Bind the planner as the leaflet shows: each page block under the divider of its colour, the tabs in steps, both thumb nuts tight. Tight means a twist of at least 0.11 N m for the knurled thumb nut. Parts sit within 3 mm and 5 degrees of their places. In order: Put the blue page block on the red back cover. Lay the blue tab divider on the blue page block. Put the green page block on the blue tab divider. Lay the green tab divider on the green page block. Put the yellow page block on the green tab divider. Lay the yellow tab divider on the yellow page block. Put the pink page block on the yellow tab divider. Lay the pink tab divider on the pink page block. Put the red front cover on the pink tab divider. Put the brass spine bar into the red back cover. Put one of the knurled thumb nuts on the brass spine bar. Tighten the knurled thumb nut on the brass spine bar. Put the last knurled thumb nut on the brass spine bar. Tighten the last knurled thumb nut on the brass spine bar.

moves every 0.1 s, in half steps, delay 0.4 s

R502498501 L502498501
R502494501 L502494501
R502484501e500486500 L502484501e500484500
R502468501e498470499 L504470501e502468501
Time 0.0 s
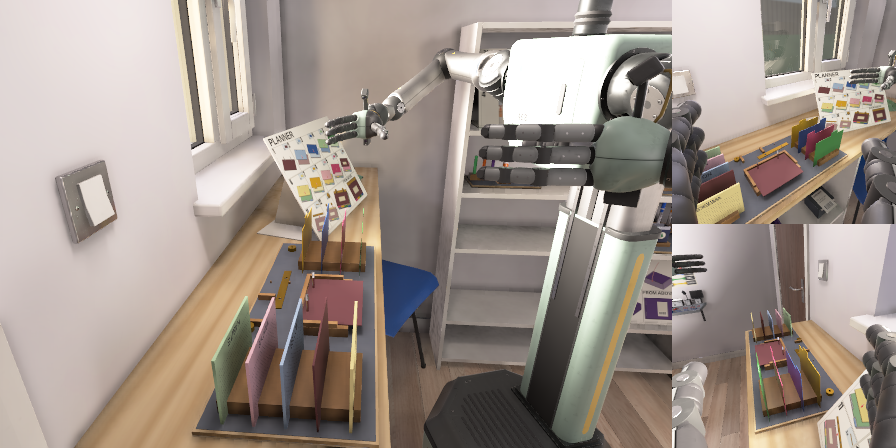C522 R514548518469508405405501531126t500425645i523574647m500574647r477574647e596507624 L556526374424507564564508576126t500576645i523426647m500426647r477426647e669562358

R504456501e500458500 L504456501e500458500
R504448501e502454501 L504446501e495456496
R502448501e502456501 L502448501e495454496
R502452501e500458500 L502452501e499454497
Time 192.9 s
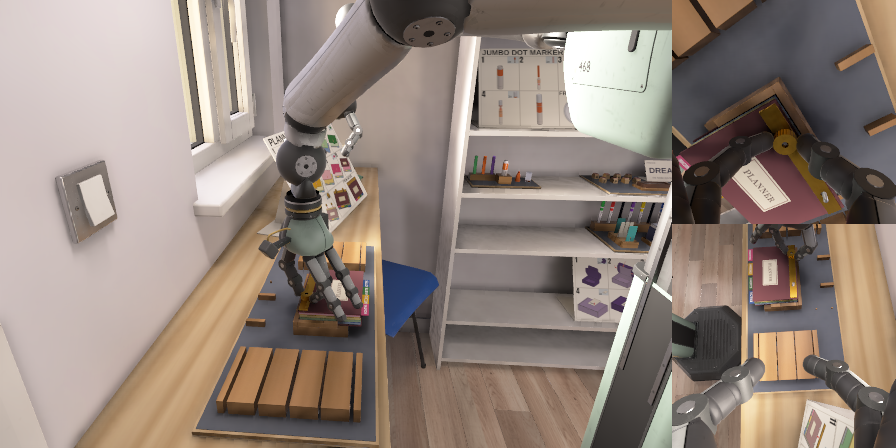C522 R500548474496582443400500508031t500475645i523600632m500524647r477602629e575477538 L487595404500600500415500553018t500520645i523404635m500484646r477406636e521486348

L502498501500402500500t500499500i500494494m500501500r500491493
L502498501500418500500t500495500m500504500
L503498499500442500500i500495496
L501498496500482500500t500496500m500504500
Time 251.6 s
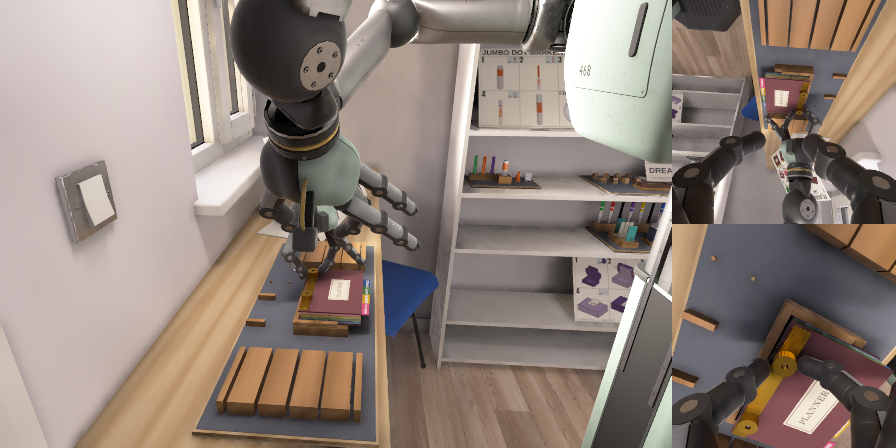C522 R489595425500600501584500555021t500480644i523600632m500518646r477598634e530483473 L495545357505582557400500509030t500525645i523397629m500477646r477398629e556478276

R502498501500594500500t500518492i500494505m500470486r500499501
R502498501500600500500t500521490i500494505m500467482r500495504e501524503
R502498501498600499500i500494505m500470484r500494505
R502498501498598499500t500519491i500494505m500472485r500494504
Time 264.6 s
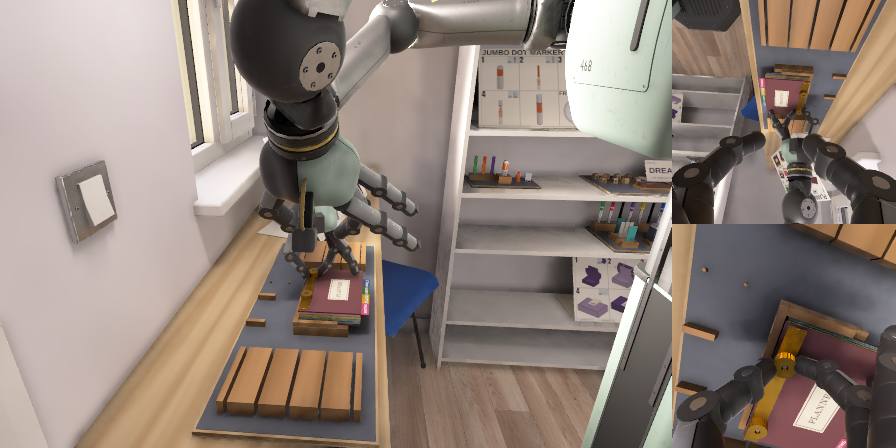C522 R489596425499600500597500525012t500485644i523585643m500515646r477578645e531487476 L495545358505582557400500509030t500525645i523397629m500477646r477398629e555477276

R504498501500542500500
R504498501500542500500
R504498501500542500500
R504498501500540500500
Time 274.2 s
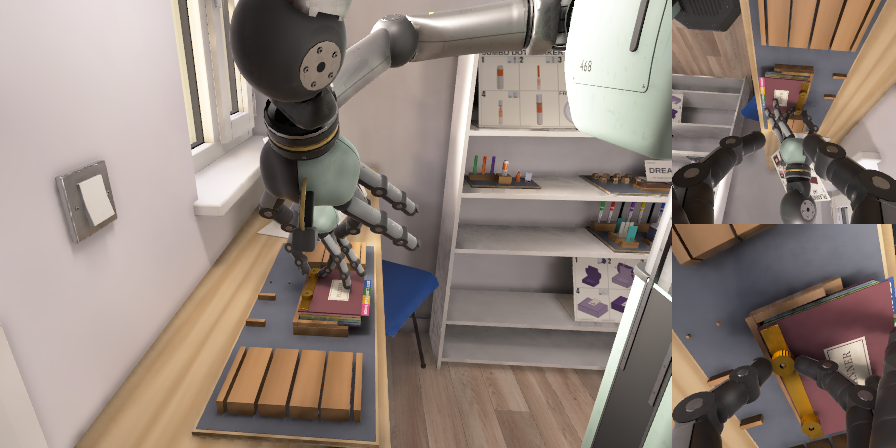C522 R490595425500600500593501463018t500481645i523588641m500516647r477577645e532493478 L495545358505582557400500509030t500525645i523397629m500477646r477398629e555477276

R504498501500424500500i500507494r500510492
R502498501499424502500t500501500i500508493m500499500r500508493
R502498501499440502500t500504500m500496500
R503500503500458500500i500507494
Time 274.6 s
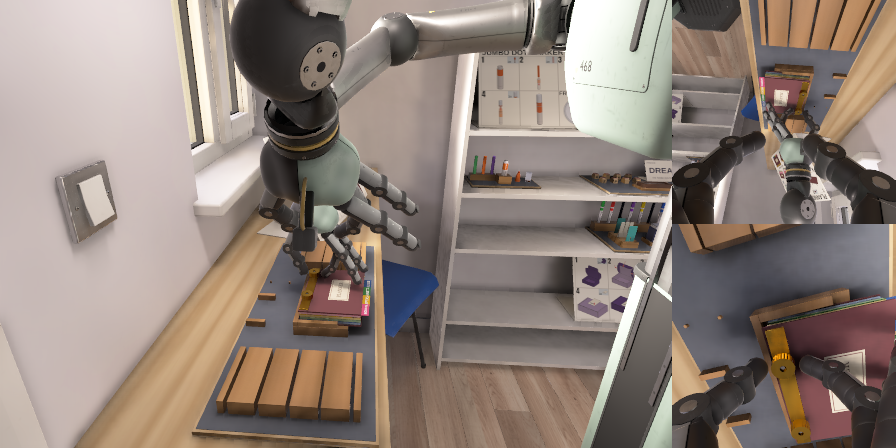C522 R490595426500600500599500487027t500477645i523594637m500521646r477593637e531491478 L495545358505582557400500509030t500525645i523397629m500477646r477398629e555477276

R503498503500478500500t500504500m500496500
Rt500504500m500496500
Rt500499500m500496500
Rm500496500
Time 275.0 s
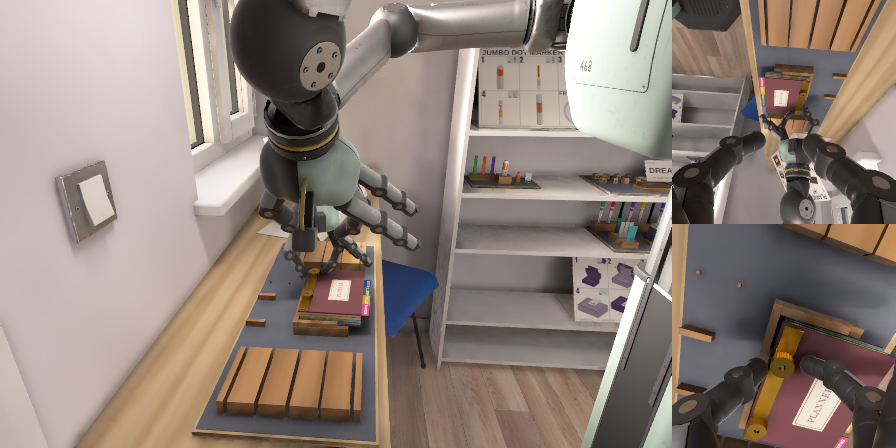C522 R490595426500600500593500537023t500479644i523598633m500520646r477602629e531487477 L495545358505582557400500509030t500525645i523397629m500477646r477398629e555477276

Rt500501500m500501500
Rt500513495i500499500m500482492r500498502
Rt500525489i500497503m500467481r500496504
Rt500531483i500494505m500458471r500494505
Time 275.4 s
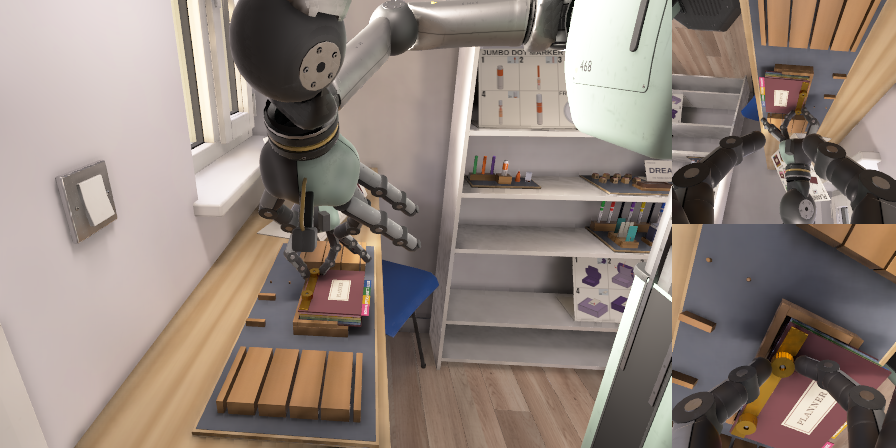C522 R490595426500600500591500542018t500479645i523601630m500515647r477603629e531487477 L495545358505582557400500509030t500525645i523397629m500477646r477398629e555477276

Rt500530484i500494505m500460472r500494505
Ri500493505m500460472r500494505
Ri500494504r500494505
Ri500496503r500493505
Ri500495503r500493505
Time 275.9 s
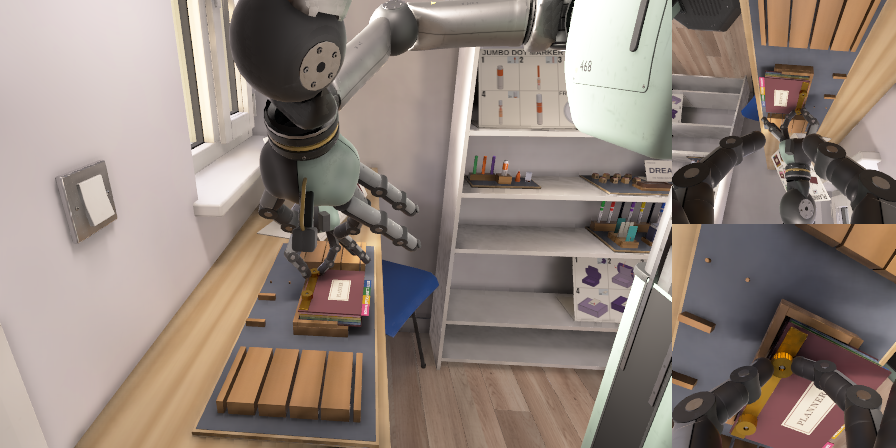C522 R490596426500600500591500542012t500483644i523597634m500513645r477598633e531487477 L495545358505582557400500509030t500525645i523397629m500477646r477398629e555477276

hold
R504496501i500497502r500495503
Ri500497502r500498501
hold
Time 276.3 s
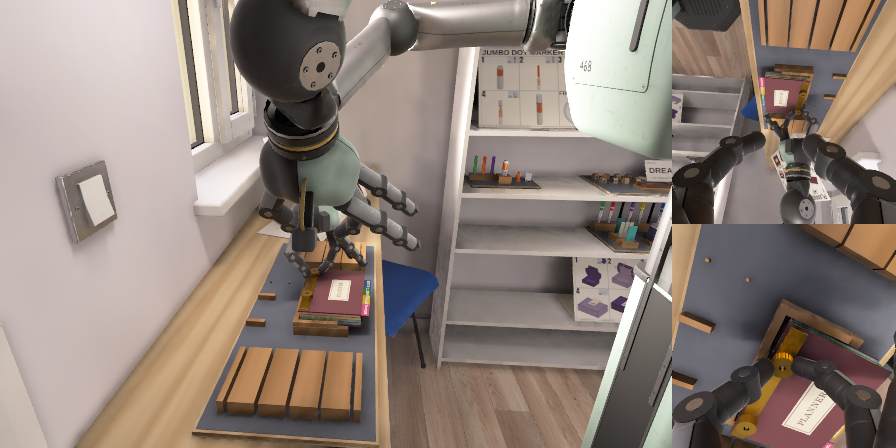C522 R490596426500600500591500542012t500483644i523591639m500513645r477591638e531487477 L495545358505582557400500509030t500525645i523397629m500477646r477398629e555477276

Ri500499500r500498501
hold
R502496501500504500500r500497502
R502496501500512500500i500497501r500497501
R504496501500520500500i500495502
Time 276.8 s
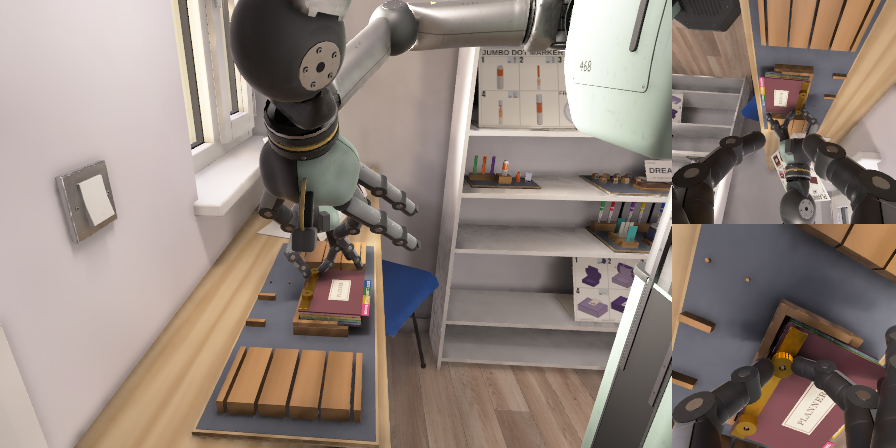C522 R490595426500600500591500542012t500483644i523585643m500513645r477586641e531487477 L495545358505582557400500509030t500525645i523397629m500477646r477398629e556477276

R504496501497528501500
R502498501497528501500i500495502r500497501
R501498503500522500500r500496502
R504498501500514500500
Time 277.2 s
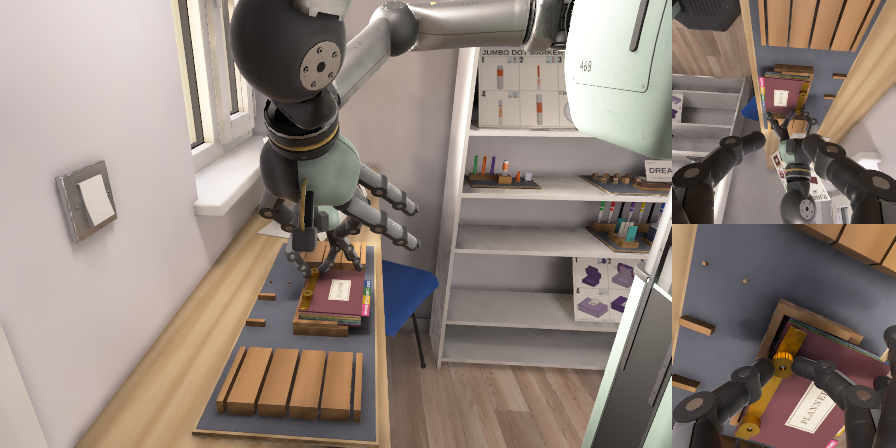C522 R490595426500600501594500534012t500483644i523583643m500513645r477582643e531488477 L495545358505582557400500509030t500525645i523397629m500477646r477398629e556477276

R504498501500508500500
hold
hold
R504496501500502500500
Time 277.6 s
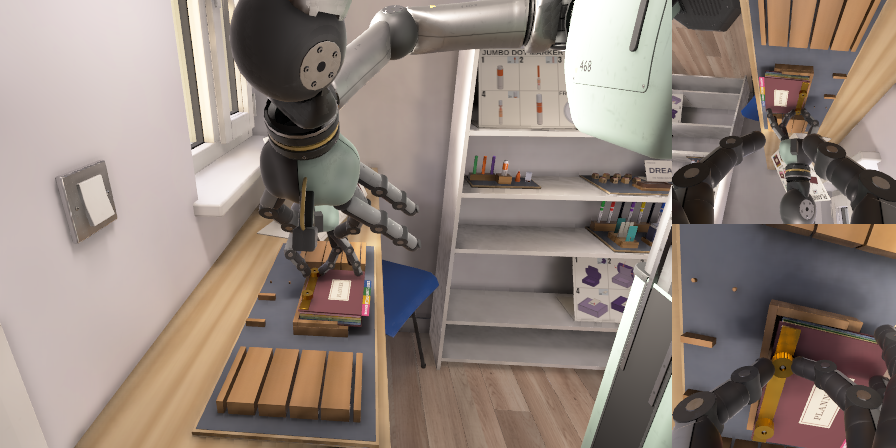C522 R490595426500600500598500519012t500483644i523578645m500513645r477579645e531489478 L495545358505582557400500509030t500525645i523397629m500477646r477398629e556477276

R504496501500514500500
R502498501500522500500
R504498501499516502500
R504496501
hold
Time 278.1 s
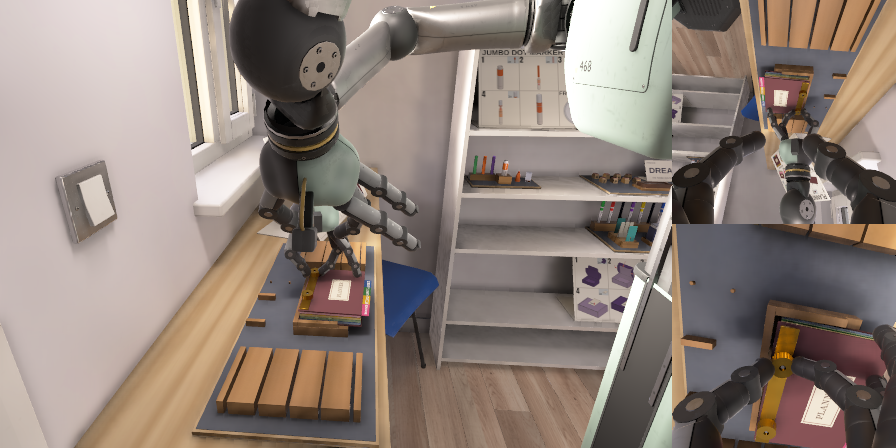C522 R490595426500600500599500516012t500483644i523578645m500513645r477578645e531490477 L495545358505582557400500509030t500525645i523397629m500477646r477398629e556477276

hold
R502496501500500500500t500521490m500469483
R501496503500496500500t500506498m500490497
R503496503500494500500t500499500m500500501e498492493
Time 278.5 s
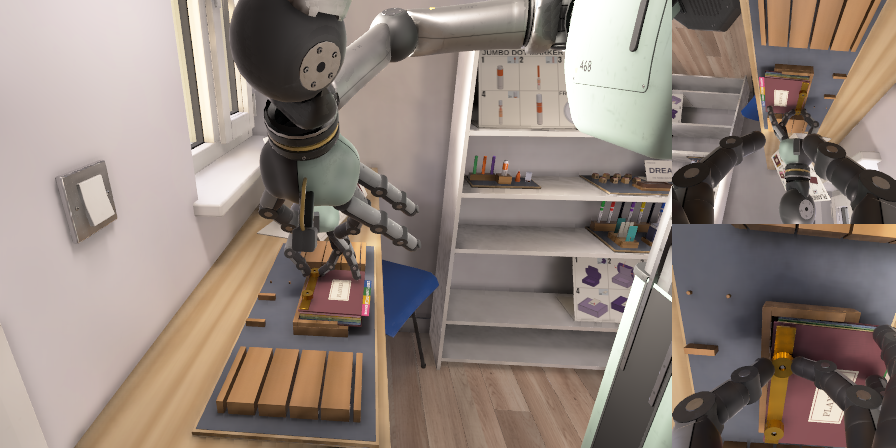C522 R490595426500600500600500508012t500483644i523578645m500513645r477578645e531490478 L495545358505582557400500509030t500525645i523397629m500477646r477398629e556477276

R504496501500496500500m500500499
R502496501500498500500t500499500m500500499
R501494503m500500499
R503488503t500497499m500502499
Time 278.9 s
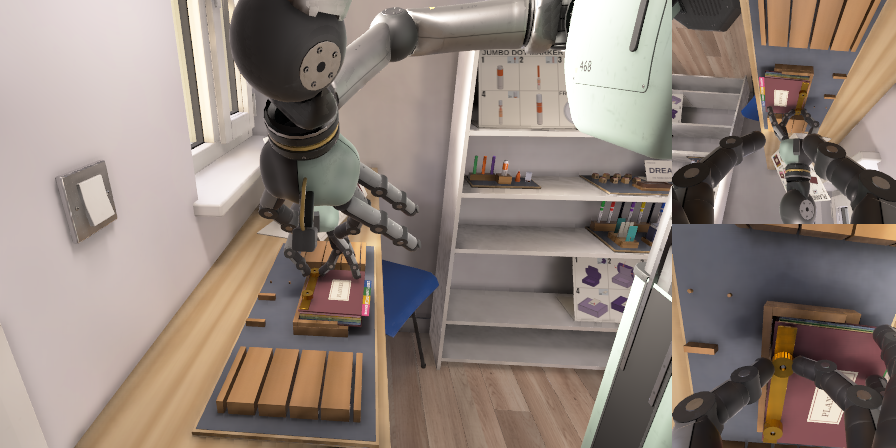C522 R490595426500600500599500511015t500482644i523578645m500514646r477578645e531489478 L495545358505582557400500509030t500525645i523397629m500477646r477398629e556477276

R504480506t500494500i500509495m500506500r500509495
R506464513496500500500t500495500i500517491m500507500r500514492
R509450522489502500500t500497501i500515491m500505501r500514492
R514436542483504500500i500512492m500503501r500513491
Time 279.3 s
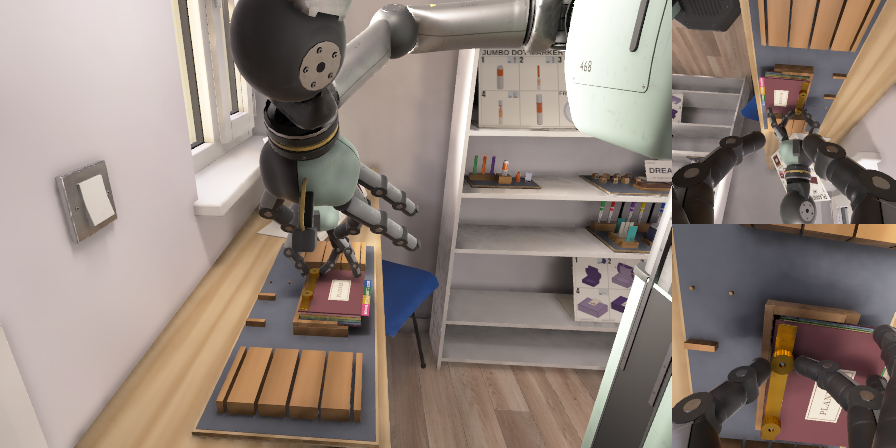C522 R490594425500600500599500512017t500480644i523578645m500516646r477578645e531488478 L495545358505582557400500509030t500525645i523397629m500477646r477398629e555477276

R521430559478506500500i500510492r500511492
R525426571473510498500i500508494r500509493
R526424578469510497500i500506496r500506495
R528426579468510499500
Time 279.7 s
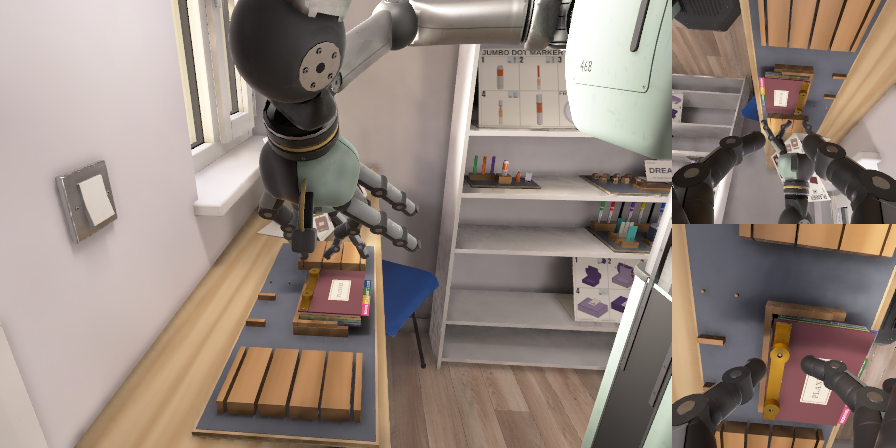C522 R492584430500600493599501510028t500476645i523593636m500522646r477593637e534483489 L495545357505582557400500509030t500525645i523397629m500477646r477398629e555477276

R526424578468510499500i500501499r500502498
R526426578469508497500e587488588
R526426578471508498500i500502498e588488578
R525432569473508498500
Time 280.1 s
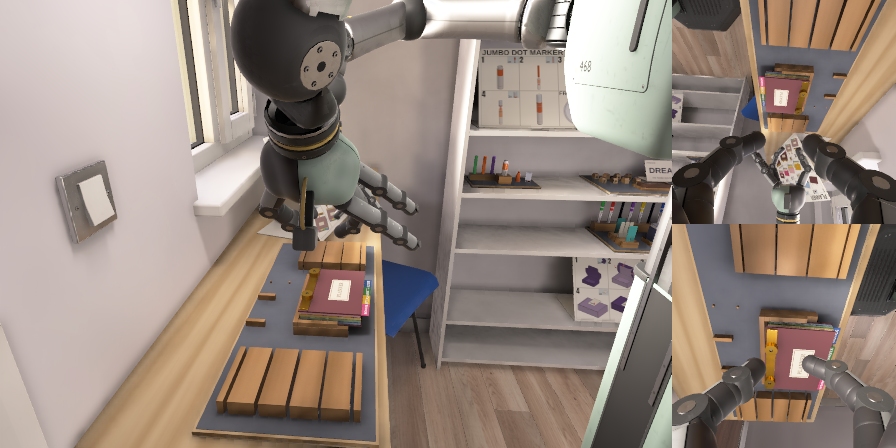C522 R497568446498596472600502502029t500476645i523603629m500523647r477601630e549479517 L495545358505582557400500509030t500525645i523397629m500477646r477398629e556478276

R522440562475508499500
R517456547481506499500
R510472529487504500500
R506486513
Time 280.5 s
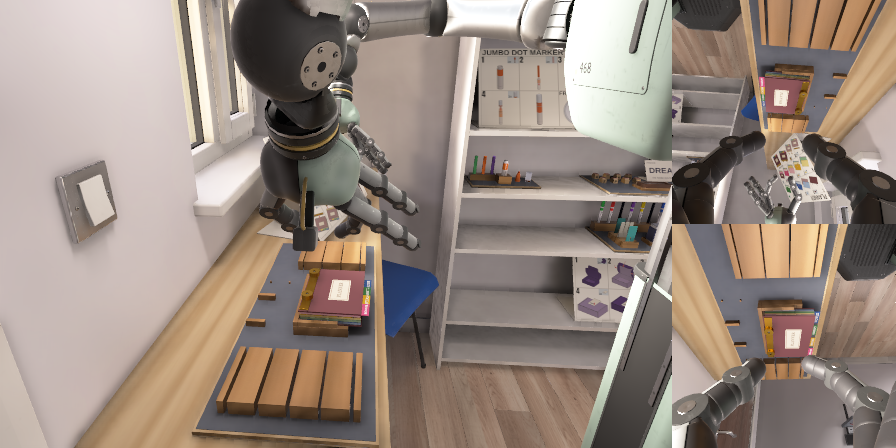C522 R502552462497587452600501495029t500476645i523600631m500523647r477602629e569477535 L495545358505582557400500509030t500525645i523397629m500477646r477398629e555478276

hold
hold
hold
hold
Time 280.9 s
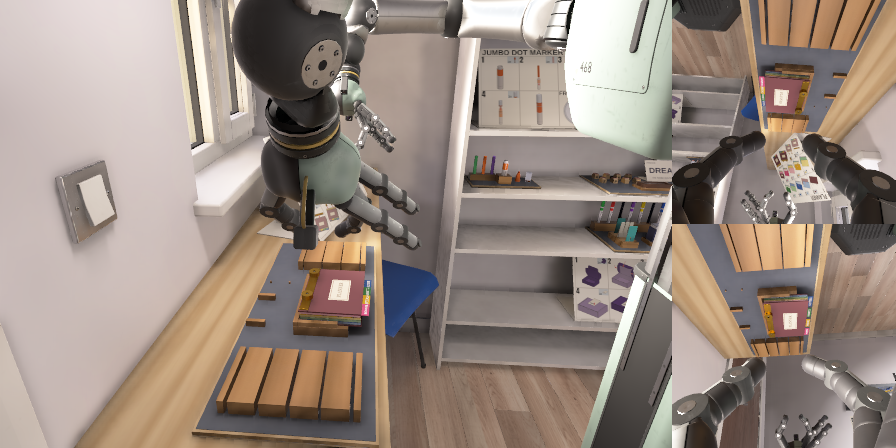C522 R504545469495582443600500491029t500476645i523601631m500523647r477602629e578477540 L495545358505582557400500509030t500525645i523397629m500477646r477398629e555478276

hold
hold
R501500498
hold
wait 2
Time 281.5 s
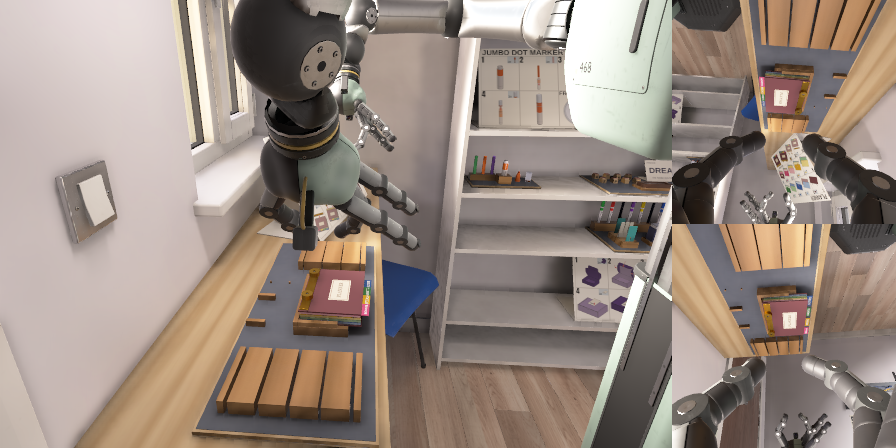C522 R505545469495582443600500491029t500476645i523601631m500523647r477602629e578477540 L495545358505582557400500509030t500525645i523397629m500477646r477398629e555478276

R504498500
hold
hold
hold
hold
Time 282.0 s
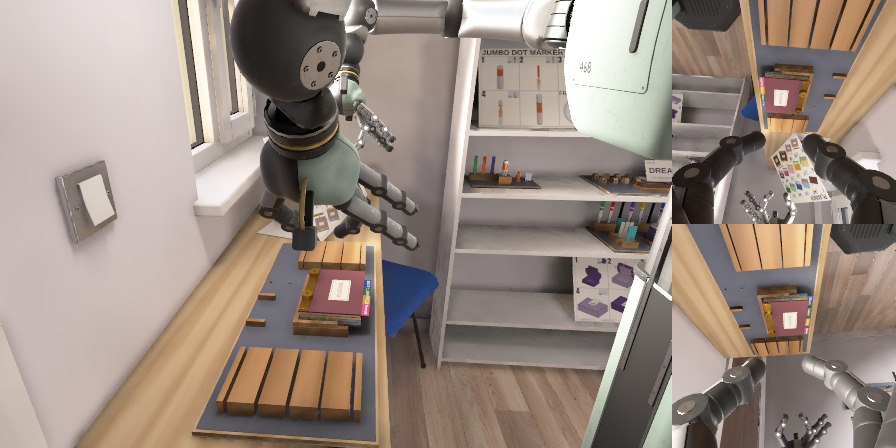C522 R504545468495582443600500491029t500476645i523601631m500523647r477602629e577477540 L495545358505582557400500509030t500525645i523397629m500477646r477398629e555478276

hold
hold
hold
hold
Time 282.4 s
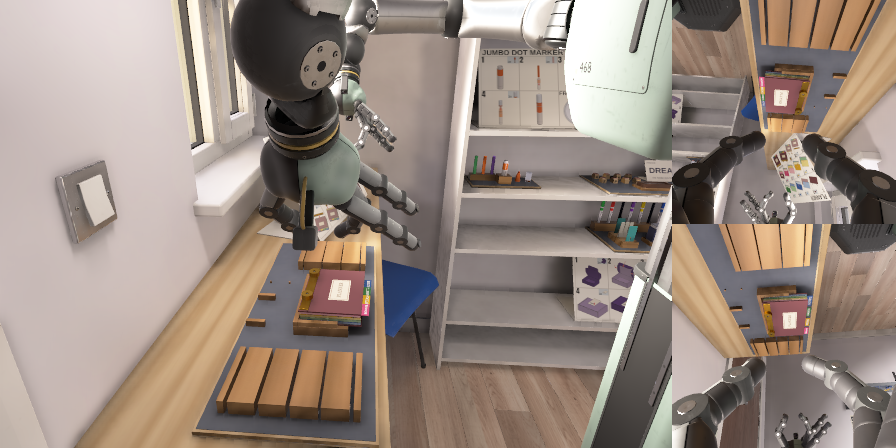C522 R504545468495582443600500491029t500476645i523601631m500523647r477602629e577478540 L495545358505582557400500509030t500525645i523397629m500477646r477398629e555478276

hold
hold
hold
hold
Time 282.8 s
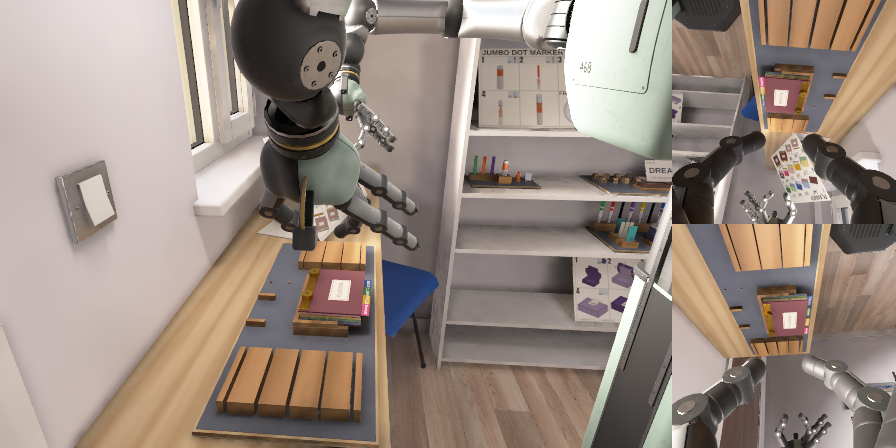C522 R504545468495582443600500491029t500476645i523601631m500523647r477602629e577478540 L495545358505582557400500509030t500525645i523397629m500477646r477398629e555478276

done
